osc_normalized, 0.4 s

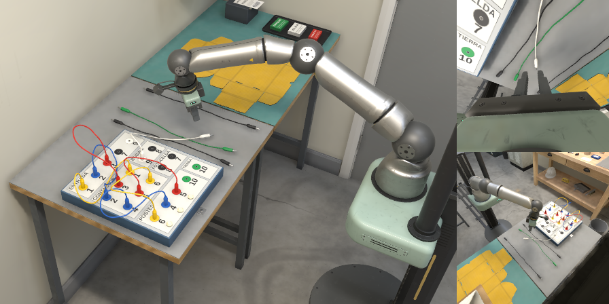R 696 72 125, -10 -23 -97, 71 -70 9, 20. Camera -1 1363 1284, 30 -68 -67, -89 -45 6

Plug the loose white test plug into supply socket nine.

[-0.013, -0.080, -0.100, -0.085, 0.088, 0.035, 0.63]
